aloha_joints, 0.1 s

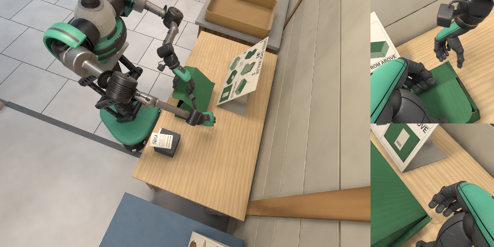R joints 102 19 -143 52 -8 34 142, 638 -129 887, -19 20 -96, 84 53 -6, 56, tips 15 11 125, 21 83 125, 4 82 126, -12 83 121, -27 85 109. L joints 67 22 -71 110 30 -84 83, 483 -66 993, 6 -26 -96, -100 -3 -6, 56, tips 15 -11 125, 21 -82 125, 4 -83 126, -13 -83 122, -27 -85 109. Torso joints 298. Base. Camera 635 -632 1840, -7 42 -91, 94 34 8
[1.163, 0.388, -1.244, 1.911, 0.526, -1.471, 1.452, 0.59, 0.015, -0.011, 0.125, 0.021, -0.082, 0.125, 0.004, -0.083, 0.126, -0.013, -0.083, 0.122, -0.027, -0.085, 0.109, 1.774, 0.336, -2.493, 0.913, -0.147, 0.589, 2.475, 0.59, 0.015, 0.011, 0.125, 0.021, 0.083, 0.125, 0.004, 0.082, 0.126, -0.012, 0.083, 0.121, -0.027, 0.085, 0.109, 0.298, 0.000, 0.000, 0.000]

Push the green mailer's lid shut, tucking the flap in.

[1.157, 0.398, -1.274, 1.939, 0.448, -1.460, 1.476, 0.58, 0.016, -0.011, 0.125, 0.021, -0.083, 0.126, 0.004, -0.082, 0.126, -0.013, -0.083, 0.122, -0.027, -0.084, 0.109, 1.759, 0.362, -2.449, 0.966, -0.224, 0.549, 2.506, 0.59, 0.015, 0.011, 0.124, 0.020, 0.083, 0.126, 0.004, 0.083, 0.126, -0.012, 0.083, 0.121, -0.027, 0.085, 0.109, 0.298, 0.000, 0.000, 0.000]
